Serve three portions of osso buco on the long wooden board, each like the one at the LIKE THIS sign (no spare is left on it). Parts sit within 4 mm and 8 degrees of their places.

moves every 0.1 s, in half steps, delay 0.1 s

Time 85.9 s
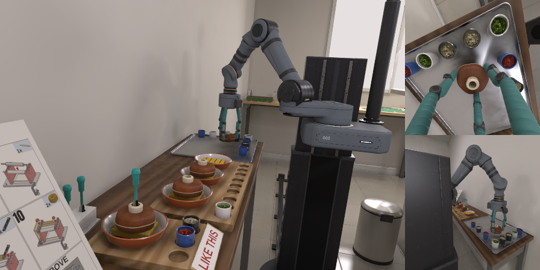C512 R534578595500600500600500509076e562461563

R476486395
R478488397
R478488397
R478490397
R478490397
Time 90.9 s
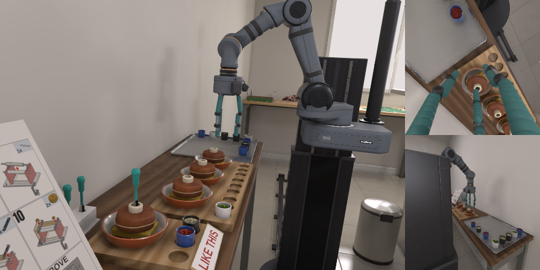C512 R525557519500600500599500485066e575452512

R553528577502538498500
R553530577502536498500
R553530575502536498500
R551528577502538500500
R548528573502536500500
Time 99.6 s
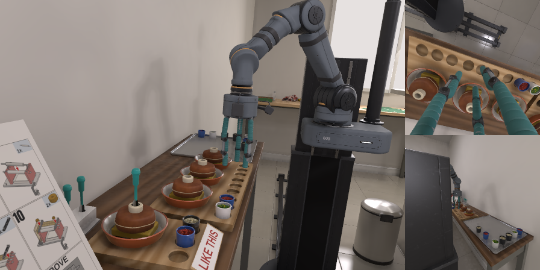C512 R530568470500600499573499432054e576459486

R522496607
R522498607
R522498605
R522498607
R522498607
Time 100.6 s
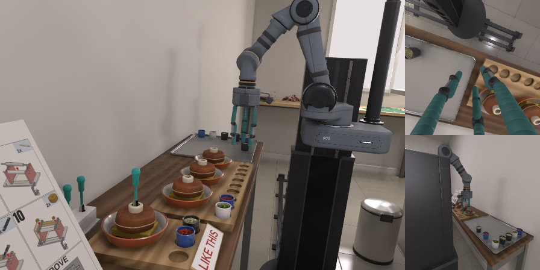C512 R543566528500600499574499432054e582451513

R522498607
R524498607
R522498605
R522502605
R522510599
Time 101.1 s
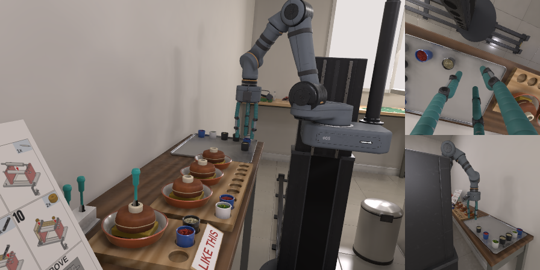C512 R549566557500600499574499432054e580451528

R516524573
R509532542
R503524516
hold
hold
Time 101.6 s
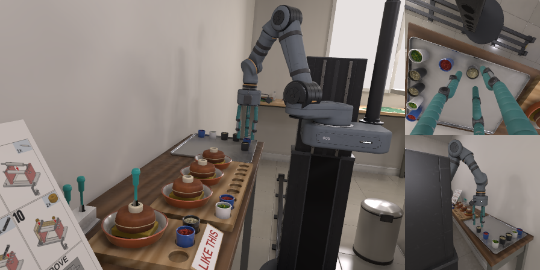C512 R553572574500600499574499432054e576453542

hold
hold
hold
R500522500500500500495
R502542500
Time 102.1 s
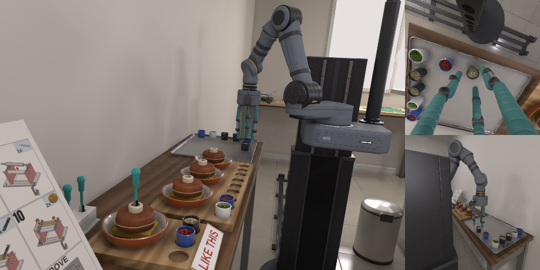C512 R553572573500600500574500432054e576453542

R500546500
R500538500
R500522500
hold
R500500500
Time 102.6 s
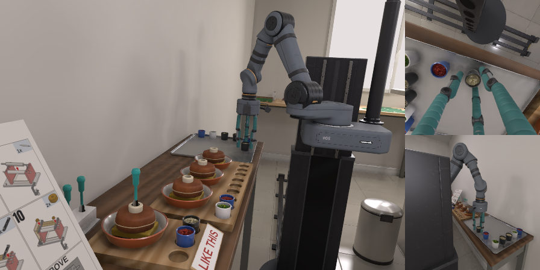C512 R553582573500600500574499432049e572457548

R500500500500500500486
hold
hold
hold
hold
R500498500500500500497
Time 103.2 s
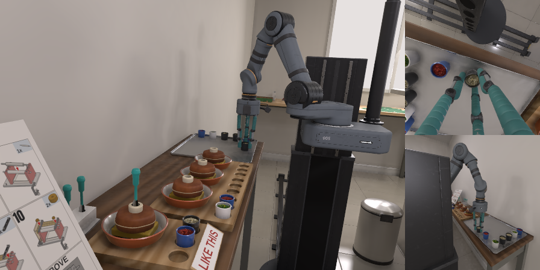C512 R553582573500600500574499432036e571457548

hold
R500500500
hold
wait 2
R500476494
R497452484
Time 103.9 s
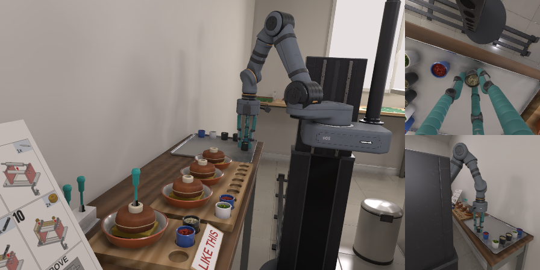C512 R553582573500600500574499432036e572457548

R491450454
R483458425
R478474405
R478488399
R480496397
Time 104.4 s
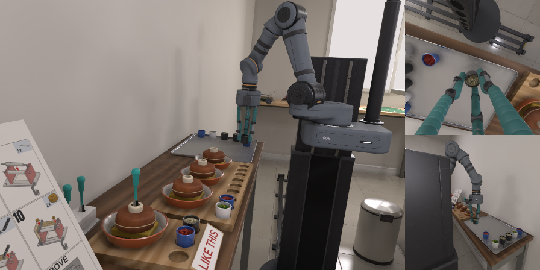C512 R550570559500600500573500432036e578452531

R478498397
R476498395
R476498397
R478496397
R478496397
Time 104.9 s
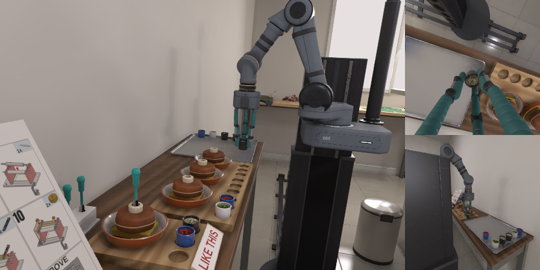C512 R544570530501600501573500432036e580451515

R478498397
R476498397
R476496397
R476496397
R476498397
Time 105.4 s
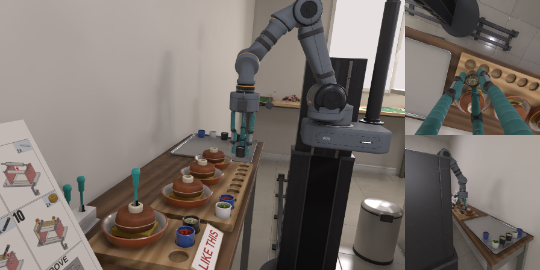C512 R538569502501600501573500432036e580453501

R476498397
R476496397
R476496397
R476496397
R474498397
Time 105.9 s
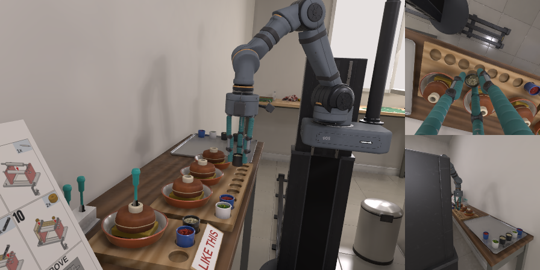C512 R532568473501600501573500432036e576458488

R474498397
R476498397
R476502397
R476512405
R482526433
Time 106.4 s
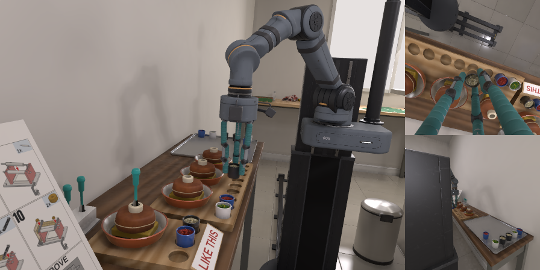C512 R526568445501600501573500432036e570467473

R488532461
R493522484
hold
R498500502498500500500
hold
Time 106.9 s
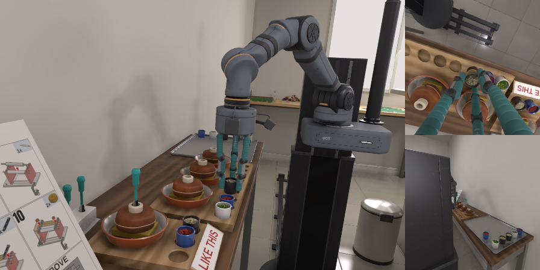C512 R523573434500600500573500432036e566474466

R498502500
R500518500
R500534500500500498500
R500536500
R498526500
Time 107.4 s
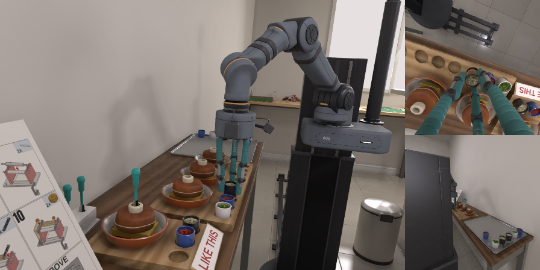C512 R523577435501600500573499432036e565476465

R500514500
hold
hold
R500500500500500500509
hold
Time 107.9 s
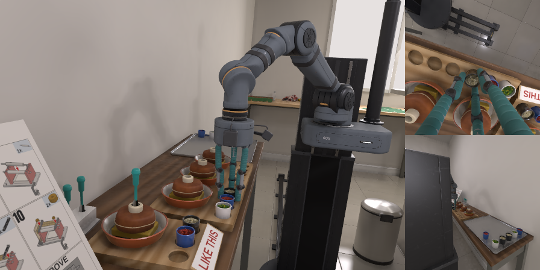C512 R523581434502600500573499432036e564477465

hold
hold
hold
hold
R500486500
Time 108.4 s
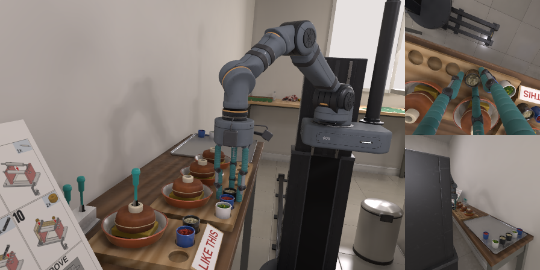C512 R523581434502600500573499432045e564477465

R500458500
R499434514
R500422540
R498430568502500500509
R497452590
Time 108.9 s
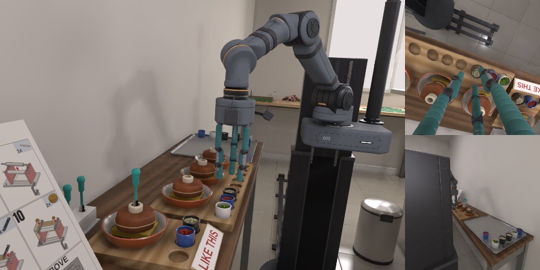C512 R523566440501600499573499432045e567470470

R498474602
R498490608e513472555
R499500610e511478551
R500504608
R496504608
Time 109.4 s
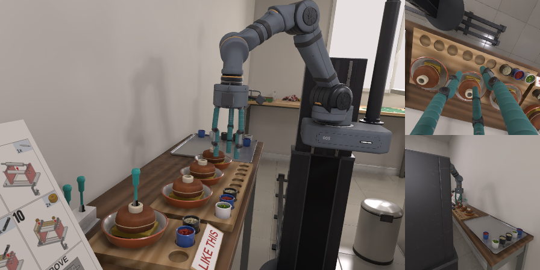C512 R522561468501600499574499432054e571461485

R496504608
R499502610
R499502610
R496504608
R498504608
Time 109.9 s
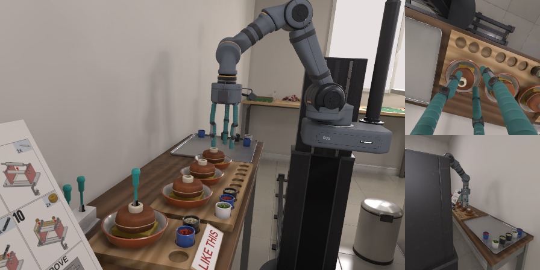C512 R522562498501600500573499432054e571456500

R498504608500500500500
R498502608
R496502608
R496504608502500500500
R498504606
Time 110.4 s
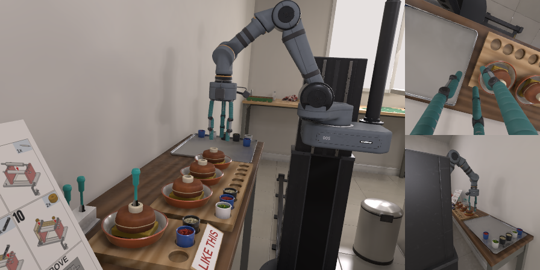C512 R521563528501600499574499432054e568455515

R498502608
R496502608
R496504608
R496504608
R498502608
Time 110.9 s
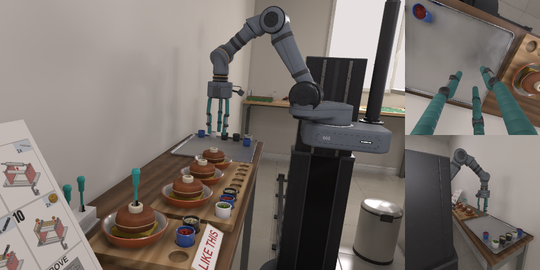C512 R520564558501600499574499432054e563457532

R498502608
R498504608
R496504608502500502500
R496502608
R498502608
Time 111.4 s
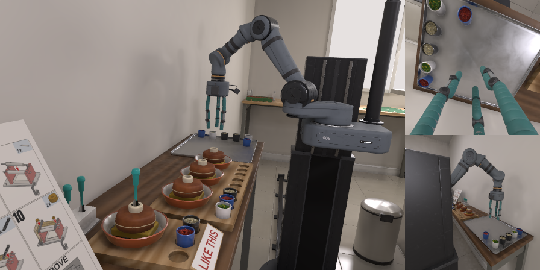C512 R520565588501600500574499432054e558461552

R498502608
R496506608
R496514606
R497524588
R497534558
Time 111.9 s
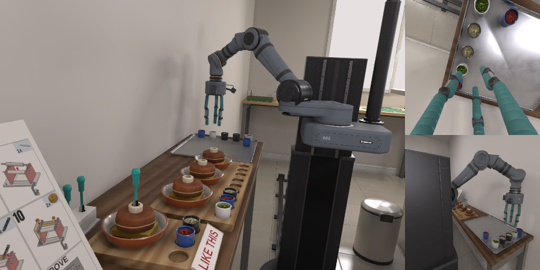C512 R519567617501600500574499432054e555470574

R500530528
R498514508
hold
hold
R500500498
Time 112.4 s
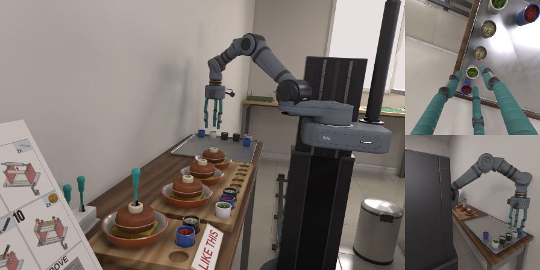C512 R519572623501600500574500432054e554475581

hold
hold
R500500498
hold
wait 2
R502522502500500500495
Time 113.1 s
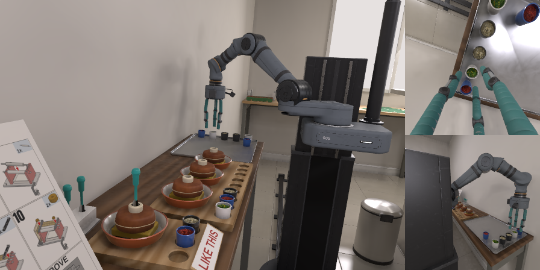C512 R519572622501600500574500432054e554474580

R504544502
R502550502
R500540502
R500520500
R500506500
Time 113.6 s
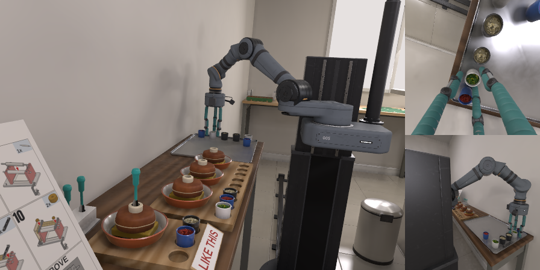C512 R519582623501600500574499432049e552479583

R500500500
R500500500500500500486
hold
hold
hold
hold
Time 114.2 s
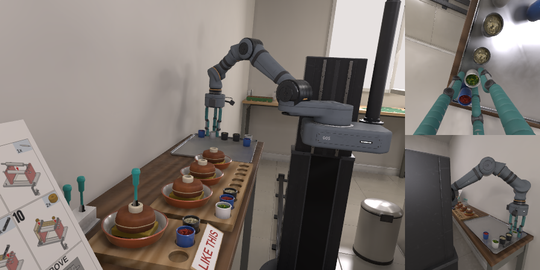C512 R519582623501600500574500432037e552479583

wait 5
R500500502
hold
hold
hold
R502476494
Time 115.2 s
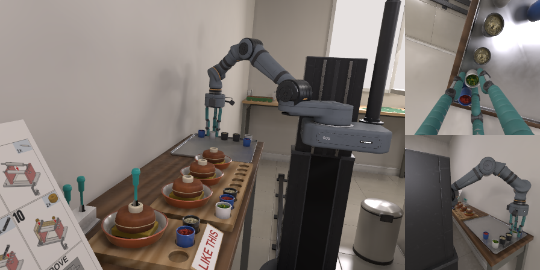C512 R519582623501600500574500432036e552479583

R501454480
R503452446
R505464414
R504474398
R504482392
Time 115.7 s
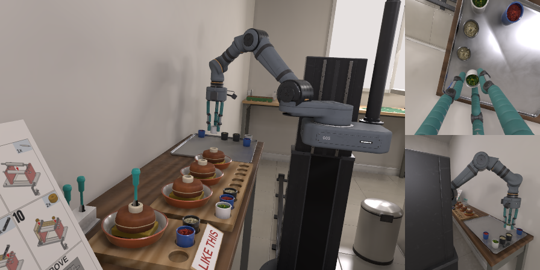C512 R520572609500600500574500432036e554471573

R506488391
R506488391
R506488393
R506488393
R506488391
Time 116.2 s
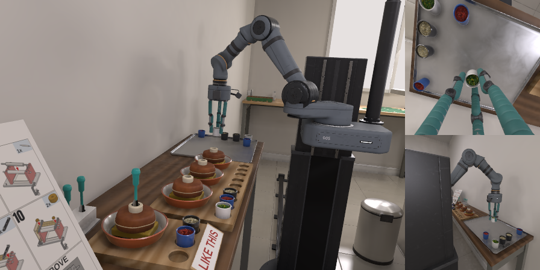C512 R521568580500600501574500432036e559462550

R504488392
R504488394
R504488394
R506488391
R506488393
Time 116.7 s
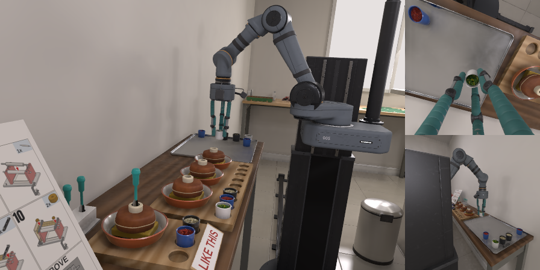C512 R522565550500600501574500432036e565456530

R504488394
R504488394
R506488391
R506486391
R504486394
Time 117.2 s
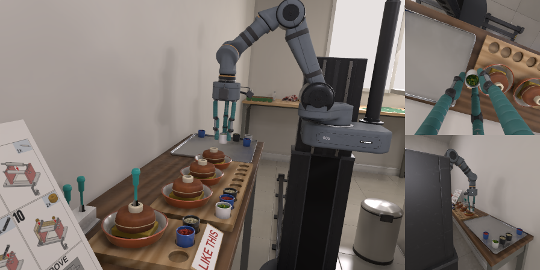C512 R524562521500600501574500432036e571454513

R504488394
R504490394
R504488394
R504488394
R506488393
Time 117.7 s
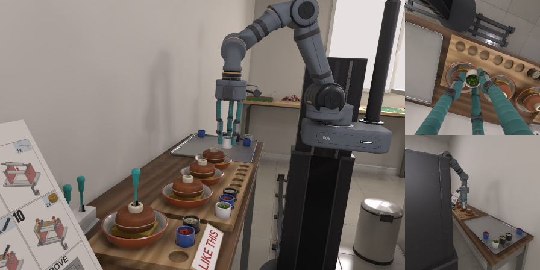C512 R525558491501600501574500432036e575454499

R506490391
R504494392
R504506394
R504522398
R503546410498500500500
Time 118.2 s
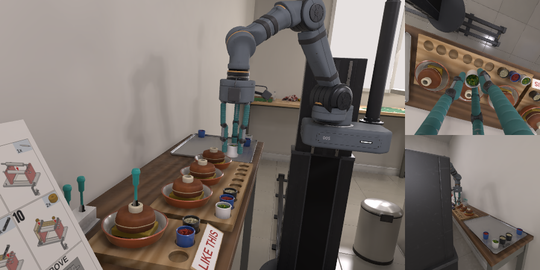C512 R526558462501600501574500432036e575458485

R502564428e481542447
R499566456
R499556482
R498532500
hold
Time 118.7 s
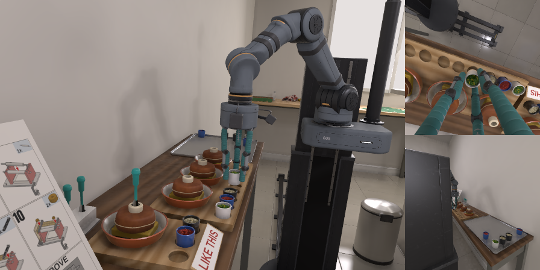C512 R527573448501600501574500432036e570468473

hold
hold
R500518500498500500500
R500534500498500502500
R500536500
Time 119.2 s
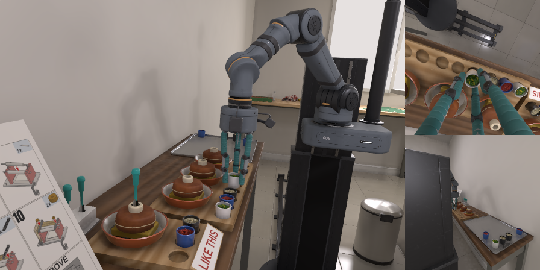C512 R527576448501600499573499432036e570468473

R500526500
R500514500
hold
hold
R500500500500500500509
hold
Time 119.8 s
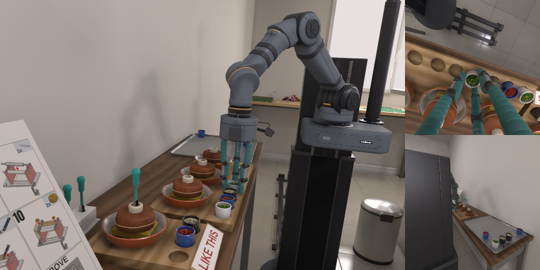C512 R527581448500600499573500432036e568471472

hold
hold
R500496500
R500474502
R502452508
